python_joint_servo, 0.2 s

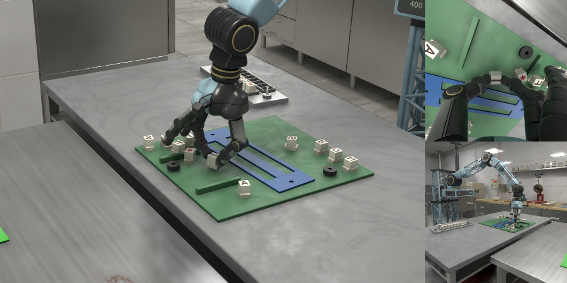R joints -1 62 -15 75 10 43 70, 866 -146 48, 1 -12 -99, 11 -99 12, 16, tips 0 -21 176, 30 105 171, 0 18 177, -30 105 171. Torso joints 653. Camera 1883 733 702, -68 -60 -42, -66 75 2
arm.servo_j([-0.017, 1.075, -0.270, 1.308, 0.178, 0.755, 1.219])
arm.gripper.move(0.016)
arm.move_thumb(0.000, -0.021, 0.176)
arm.move_index(0.030, 0.105, 0.171)
arm.move_middle(0.000, 0.018, 0.177)
arm.move_ring(-0.030, 0.105, 0.171)
torso.move(0.653)

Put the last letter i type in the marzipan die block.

arm.servo_j([-0.013, 1.007, -0.272, 1.355, 0.166, 0.771, 1.188])
arm.gripper.move(0.001)
arm.move_thumb(0.000, -0.010, 0.171)
arm.move_index(0.030, 0.098, 0.175)
arm.move_middle(0.000, 0.002, 0.171)
arm.move_ring(-0.030, 0.098, 0.175)
